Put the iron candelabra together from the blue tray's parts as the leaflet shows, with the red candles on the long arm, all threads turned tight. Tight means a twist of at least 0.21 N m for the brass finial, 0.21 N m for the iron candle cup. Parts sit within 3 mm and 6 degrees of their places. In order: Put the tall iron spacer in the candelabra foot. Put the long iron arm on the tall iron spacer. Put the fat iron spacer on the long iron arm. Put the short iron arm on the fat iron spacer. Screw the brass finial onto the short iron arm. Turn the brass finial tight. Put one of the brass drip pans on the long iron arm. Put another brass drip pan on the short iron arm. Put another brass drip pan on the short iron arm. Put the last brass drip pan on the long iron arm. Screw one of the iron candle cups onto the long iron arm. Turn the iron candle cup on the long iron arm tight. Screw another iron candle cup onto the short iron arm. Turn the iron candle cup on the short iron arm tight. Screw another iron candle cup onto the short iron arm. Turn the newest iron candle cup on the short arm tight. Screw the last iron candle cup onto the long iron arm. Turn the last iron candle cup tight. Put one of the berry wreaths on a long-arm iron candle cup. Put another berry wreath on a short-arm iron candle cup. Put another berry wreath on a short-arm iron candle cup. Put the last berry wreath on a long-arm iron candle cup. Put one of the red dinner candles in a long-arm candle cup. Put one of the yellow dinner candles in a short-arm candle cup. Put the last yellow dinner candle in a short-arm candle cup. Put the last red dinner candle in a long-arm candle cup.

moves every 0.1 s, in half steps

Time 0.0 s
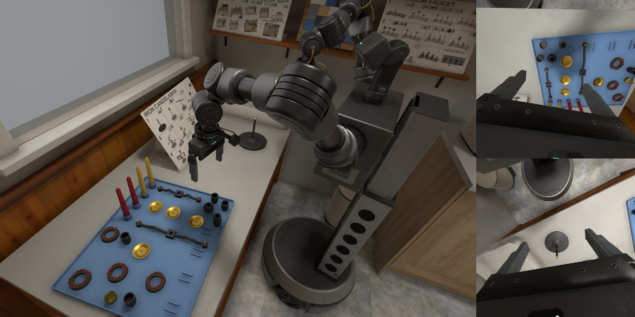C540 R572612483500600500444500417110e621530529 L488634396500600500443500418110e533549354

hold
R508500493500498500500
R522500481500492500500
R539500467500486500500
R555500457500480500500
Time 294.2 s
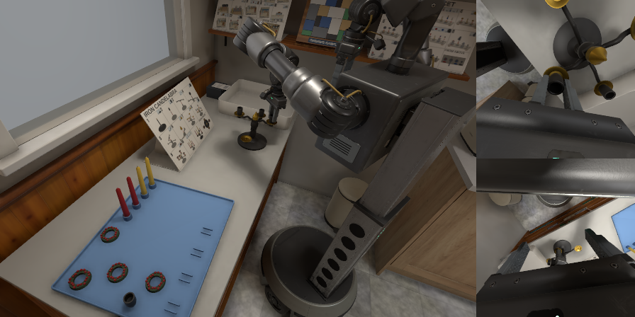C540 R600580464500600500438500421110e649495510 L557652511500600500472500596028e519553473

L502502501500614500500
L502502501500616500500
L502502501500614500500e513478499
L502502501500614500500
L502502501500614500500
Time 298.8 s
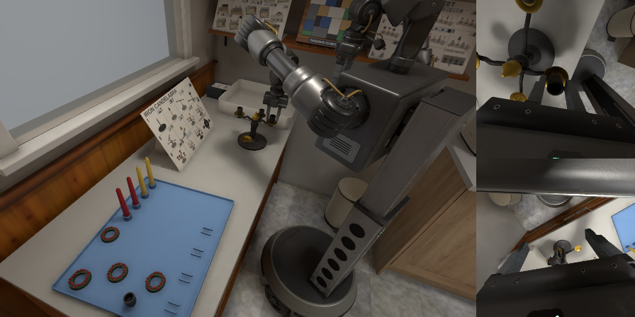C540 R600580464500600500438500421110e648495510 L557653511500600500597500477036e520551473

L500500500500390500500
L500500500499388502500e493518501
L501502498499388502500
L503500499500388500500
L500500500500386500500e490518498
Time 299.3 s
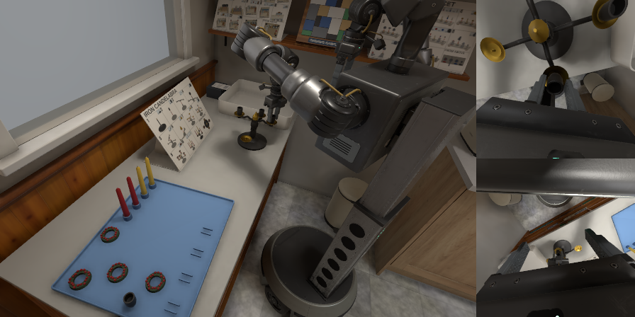C540 R600580464500600500438500421110e649495510 L557653511500600500570500571036e517557473

L498500499500388500500
L500500500500388500500
L500500500500388500500e502498501
L500500500500388500500
L500498500500388500500e498500499
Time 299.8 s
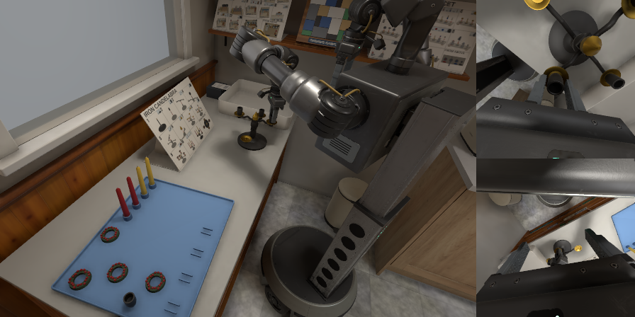C540 R600580464500600500438500421110e649495510 L557653511500600500476500597036e516559473

L500500500498388499500e504494502
L500500500498386499500
L500500500500388500500e496504498
L500500500500392500500e503492499
L500498500500408500500
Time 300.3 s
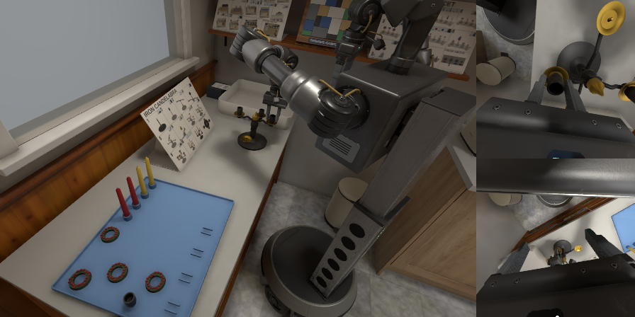C540 R600580464500600500438500421110e649495510 L557653511500600500405500532036e516559473

L501500498500426500482
L501502498500448500500e501508503
L500500500500470500500
L502498501500496500500
L502498501500518500500
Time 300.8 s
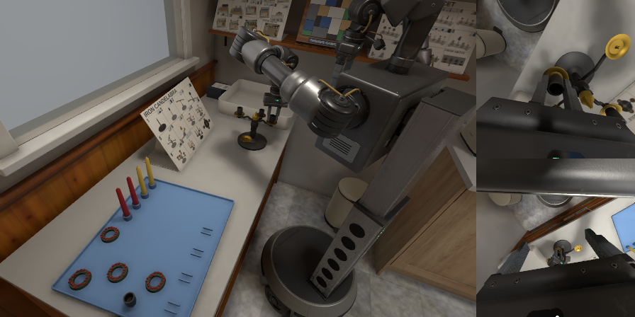C540 R600580464500600500438500421110e649495510 L557653511500600500400500503028e516560473

L502498501500544500500
L502498501500566500500
L502498501500590500500e507478499
L502498501500606500500
L502500501500612500500
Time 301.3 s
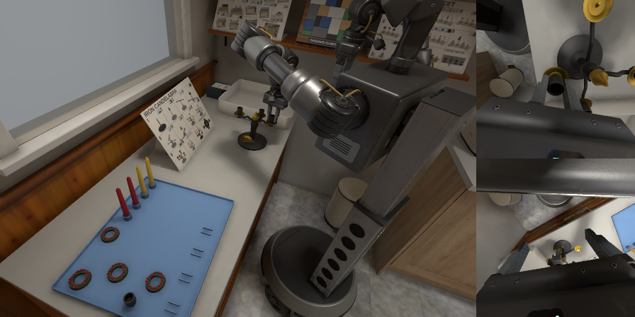C540 R600580464500600500438500421110e649495510 L557653511500600500428500570028e517556473

L502500501500614500500e511478500
L502500501500614500500
L502500501500616500500
L502500501500614500500e513478501
L502500501500614500500
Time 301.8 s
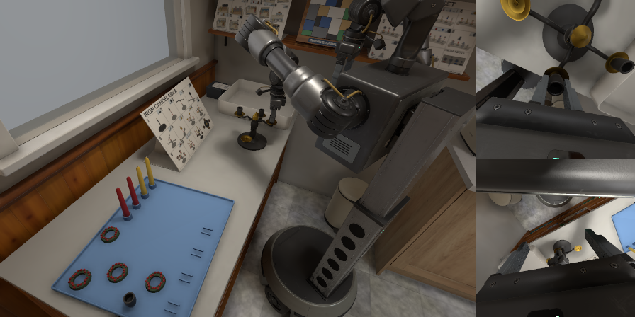C540 R600580464500600500438500421110e649495510 L557653511500600500524500597028e520551473

L502500501500612500500
L502500501500614500500e517476501
L502500501500614500500
L502500501500612500500
L502500501500614500500e517478501
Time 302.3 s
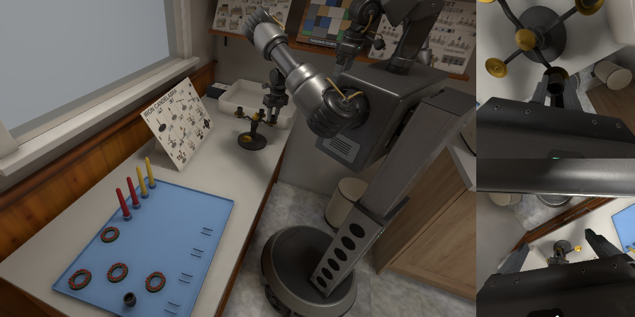C540 R600580464500600500438500421110e649495510 L557653511500600499596500529028e524546474

L502500501501614498500
L502500501501612498500e509490500
L502500501501612498500e501498498
L502500501501614498500
L502500501501616498500e496504500
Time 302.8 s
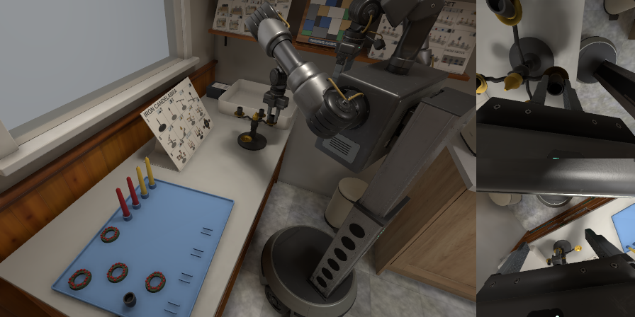C540 R600580464500600500438500421110e649495510 L557653511500600500574500432028e527542474

L502500501501614498500
L502500501501614498500e492506499
L502500501501612498500
L502500501500612500500e496506500
L502500501500614500500
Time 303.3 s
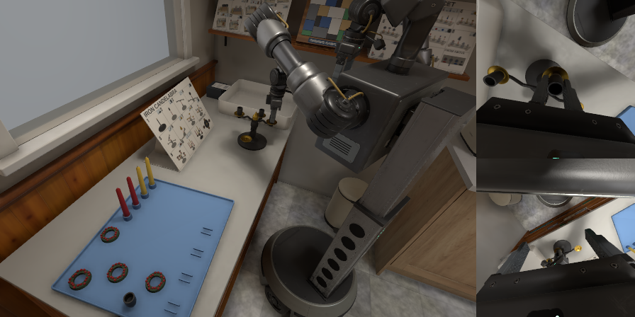C540 R600580464500600500438500421110e649495510 L557653511500600500479500402028e527543474

L502500501500612500500
L502500501500594500500
L502500501500574500500
L502500501500542500500
hold
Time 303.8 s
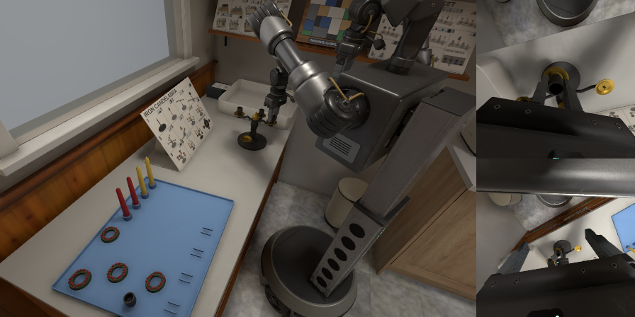C540 R600580464500600500438500421110e649495510 L557653511500600500424500435028e529541474

hold
hold
L502500501500492500510
L502500501500480500508
L500500500500458500500
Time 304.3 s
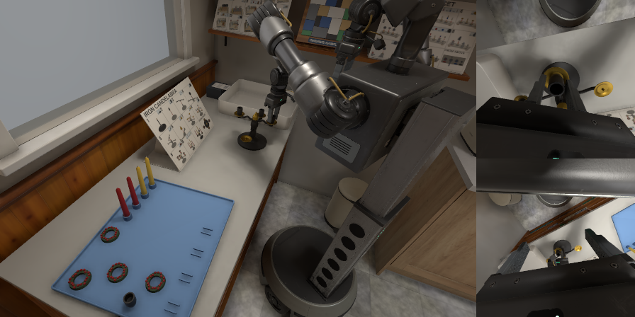C540 R600580464500600500438500421110e649495510 L557653511500600500431500428036e529541474

L498500499500434500500
L498500499500412500500
L500500500500396500500
L500500500500390500500
L500500500500388500500
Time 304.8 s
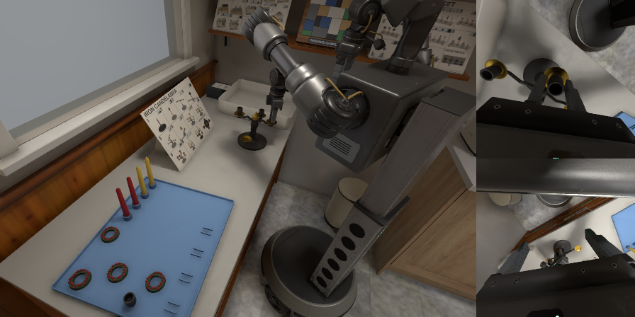C540 R600580464500600500438500421110e649495510 L557653511500600500511500401036e524546474

L500500500500388500500
L500500500500386500500e487516499
L500500500500388500500
L500500500500390500500
L500500500500388500500
